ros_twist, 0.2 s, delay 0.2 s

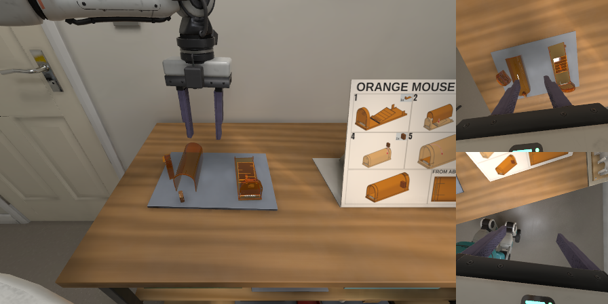R 370 -348 1098, 0 0 -100, 0 -100 0, 128. L 484 246 949, -1 0 -100, 30 -95 0, 61. Base. Head 24 37. Camera 149 35 1186, 73 32 -61, 40 -92 0

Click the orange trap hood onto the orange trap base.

right_twist: {linear: {x: 0.000, y: 0.000, z: 0.000}, angular: {x: 0.00, y: 0.00, z: 0.00}}
right_gripper: {position: 0.128}
left_twist: {linear: {x: 0.014, y: 0.060, z: -0.088}, angular: {x: 0.03, y: -0.02, z: 0.06}}
left_gripper: {position: 0.061}
cmd_vel: {linear: {x: 0.000, y: 0.000}, angular: {z: 0.00}}
head: {pan: 0.00, tilt: 0.00}
